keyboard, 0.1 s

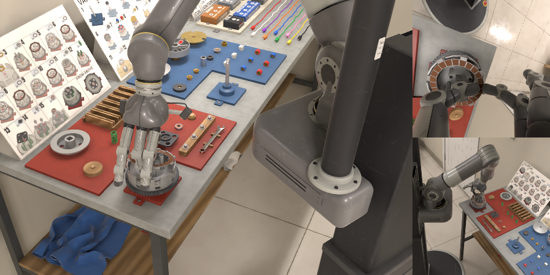R -139 752 860, -7 94 -33, -19 -34 -92, 5, tips 0 -16 158, 30 97 175, 0 13 161, -30 97 175. Base. Camera 862, 0 61 79, 100 -1 0

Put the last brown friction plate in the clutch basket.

> x2 thumb 0 -2 1 middle 0 3 1
